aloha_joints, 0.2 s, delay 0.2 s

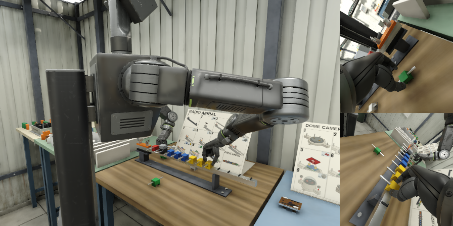R joints 83 31 -111 101 116 -43 -63, 398 -11 110, -1 2 -100, -41 91 2, 7, tips 14 28 103, 13 57 104, 5 38 53, -8 36 47, -19 35 43. L joints 87 67 -129 91 124 -71 -154, 341 356 47, 8 -19 -98, 92 40 0, 26, tips 12 -12 105, 12 -66 105, 5 -36 62, -8 -34 55, -18 -33 50. Torso joints 834. Base. Camera -86 -640 454, 42 89 -17, 90 -43 -1
[1.522, 1.166, -2.255, 1.593, 2.163, -1.240, -2.683, 0.33, 0.012, -0.012, 0.105, 0.012, -0.066, 0.105, 0.005, -0.036, 0.062, -0.008, -0.034, 0.055, -0.018, -0.033, 0.050, 1.456, 0.545, -1.935, 1.762, 2.025, -0.749, -1.103, 0.09, 0.014, 0.028, 0.103, 0.013, 0.057, 0.104, 0.005, 0.038, 0.053, -0.008, 0.036, 0.047, -0.019, 0.035, 0.043, 0.834, 0.000, 0.000, 0.000]

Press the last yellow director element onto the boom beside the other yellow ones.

[1.519, 1.160, -2.253, 1.581, 2.169, -1.245, -2.689, 0.33, 0.012, -0.012, 0.105, 0.012, -0.067, 0.106, 0.005, -0.037, 0.062, -0.008, -0.033, 0.055, -0.018, -0.033, 0.050, 1.417, 0.530, -1.937, 1.723, 2.017, -0.743, -1.129, 0.00, 0.019, 0.068, 0.077, 0.022, 0.015, 0.078, 0.005, 0.038, 0.052, -0.009, 0.035, 0.047, -0.019, 0.035, 0.042, 0.833, 0.000, 0.000, 0.000]
